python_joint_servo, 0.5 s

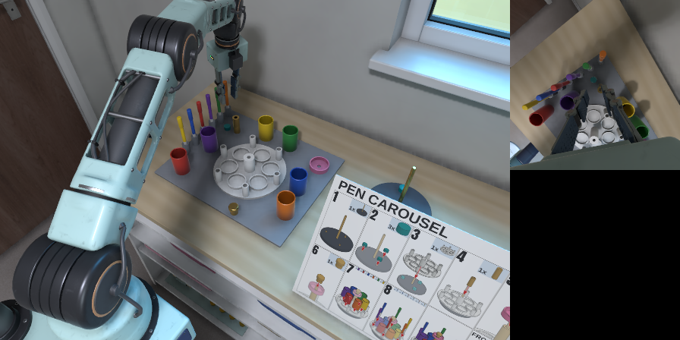R joints -17 61 7 48 0 65 -51, 677 270 159, 5 14 -99, 94 -33 0, 31. Torso joints 340. Base. Camera -7 -331 822, 53 40 -74, 57 -82 -4
arm.servo_j([-0.301, 1.067, 0.119, 0.845, 0.009, 1.134, -0.883])
arm.gripper.move(0.031)
torso.move(0.340)
base.move(0.000, 0.000, 0.000)

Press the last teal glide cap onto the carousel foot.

arm.servo_j([-0.310, 1.247, 0.161, 0.758, -0.017, 1.045, -1.040])
